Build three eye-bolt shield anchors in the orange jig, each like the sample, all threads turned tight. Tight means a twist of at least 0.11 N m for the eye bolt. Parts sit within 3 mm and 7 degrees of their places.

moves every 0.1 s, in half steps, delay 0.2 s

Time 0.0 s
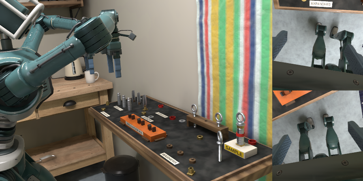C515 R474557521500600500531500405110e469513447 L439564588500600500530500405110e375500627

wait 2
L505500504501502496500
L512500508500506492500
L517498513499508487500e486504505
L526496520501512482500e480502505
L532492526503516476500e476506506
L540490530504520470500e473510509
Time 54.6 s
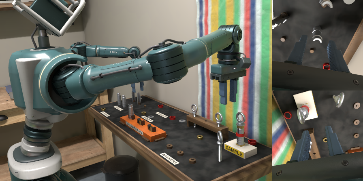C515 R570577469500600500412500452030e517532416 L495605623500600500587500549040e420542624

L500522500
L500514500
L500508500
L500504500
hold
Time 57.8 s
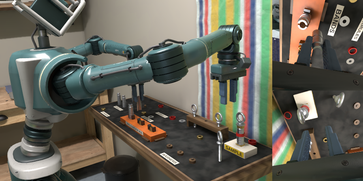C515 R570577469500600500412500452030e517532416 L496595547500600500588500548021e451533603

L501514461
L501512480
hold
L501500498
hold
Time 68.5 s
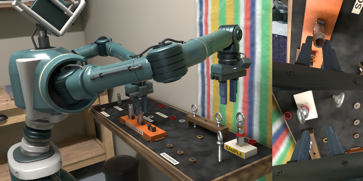C515 R570577469500600500412500452030e516531416 L498603531501600500589499546021e459535593

hold
hold
L500500500
hold
hold
L500500500500500500519
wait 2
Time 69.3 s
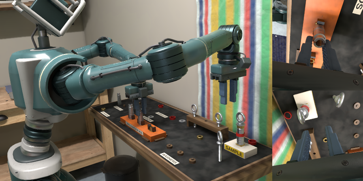C515 R570577469500600500412500452030e516531416 L498604531501600500589499546023e459535593

hold
hold
hold
L500492500
L500480500
L498466513
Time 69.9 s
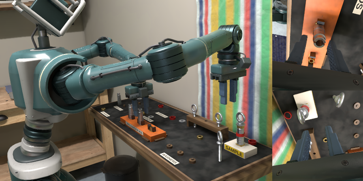C515 R570577469500600500412500452030e516531416 L498604531501600500589499546040e459535593

L498456532
L495458560
L491470587
L490482602
L488488607
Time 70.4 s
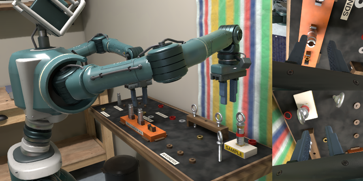C515 R570577469500600500412500452030e516531416 L497594543501600500589499546040e451531602

L490492608
L490494607
L490496607
L490498608501500503500e440502537
L490500608
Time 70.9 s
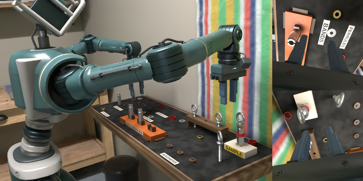C515 R570577469500600500412500452030e516531416 L494592572501600500589499546040e434533617

L490500608
L488502607
L490504607
L490506607
L490510607500502500500
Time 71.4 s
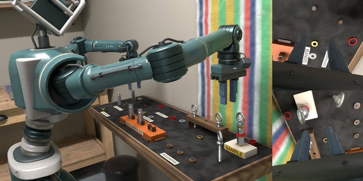C515 R570577469500600500412500452030e516531416 L491592601500600500589500546040e420535624

L490512607
L490516604
L491520596e489506504
L492526581
L495526556
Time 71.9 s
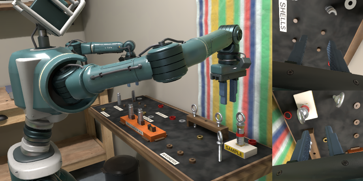C515 R570577469500600500412500452030e516531416 L487596629500600499589501545040e413538626

L498526532
L499518515
L500510504
hold
hold
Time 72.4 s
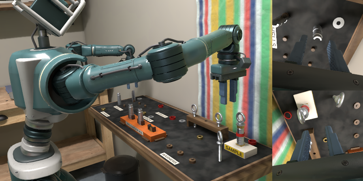C515 R570577469500600500412500452030e516531416 L487602637500600499589501545040e413541627

hold
L501508498500498500500
L501518498500494500500
L501528498
L500530500
L500528500
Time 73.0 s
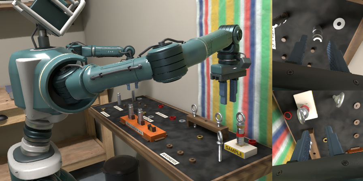C515 R570577469500600500412500452030e516531416 L487604637500600499588500548040e413542627

L500522500
L500516500
L500508500
hold
hold
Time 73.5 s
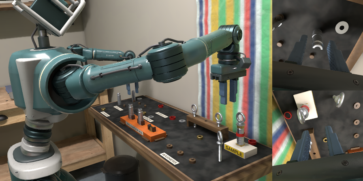C515 R570577469500600500412500452030e516531416 L487610637500600499588501548040e414544627

L500500500500500500478
hold
hold
hold
L501498498
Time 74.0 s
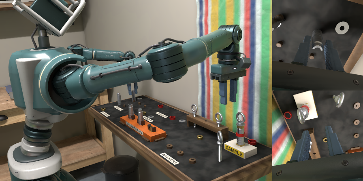C515 R570577469500600500412500452030e516531416 L487611637500600500588500548021e414544627

L501486498
L502468496
L503450479
L506440456
L511440432
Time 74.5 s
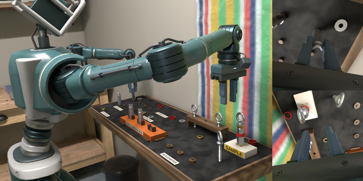C515 R570577469500600500412500452030e516531416 L487604635500600499588500548021e413542627

L513446413
L514456402e518472491
L515462401e526472488
L516468399e534476485
L517472397
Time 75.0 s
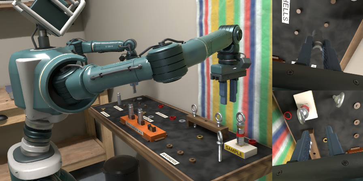C515 R570577469500600500412500452030e516531416 L491591613500600500588500548021e417535625

L516478394
L516480394
L516482394
L518484395
L516486394e558478459
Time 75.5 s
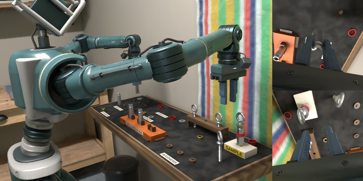C515 R570577469500600500412500452030e516531416 L495584584500600500588500548021e429530619

L516490394e558478455
L517494392e560484449
L518496393e561488443
L518500395
L516504394
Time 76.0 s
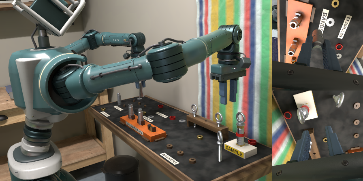C515 R570577469500600500412500452030e516531416 L500582555500600500588500548021e445525606

L517510392
L518516395
L518526400
L515536405
L513546424
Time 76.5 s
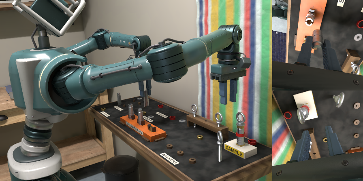C515 R570577469500600500412500452030e516531416 L505585527500600500588501548021e460526586

L508550446
L504544473
L503532490
L501518498
hold
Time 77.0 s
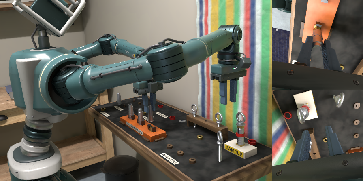C515 R570577469500600500412500452030e516531416 L507597514500600500588501548021e466532576

hold
L500498500
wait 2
L500504500
L499510502500502500500
L499514502
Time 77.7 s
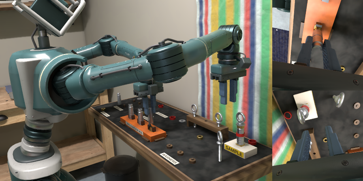C515 R570577469500600500412500452030e516531416 L507598514500600499588500548021e466533576

L500512500
L500512500
L500512500
L500512500
L500514500
